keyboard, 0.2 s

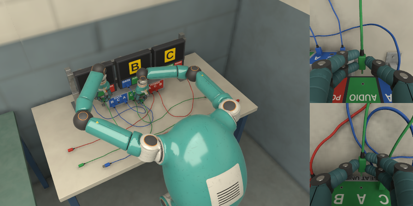R -102 1221 1264, -6 99 9, -84 0 -54, 8, tips 0 -11 145, 12 14 146, -12 13 146. L -316 1097 1149, -5 99 10, -90 0 -43, 7, tips 0 14 145, 12 -11 146, -12 -10 146. Base. Camera 2087, -1 70 71, 100 2 0

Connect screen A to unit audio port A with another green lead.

R> a2 w3 x8 L> a2 w2 x7
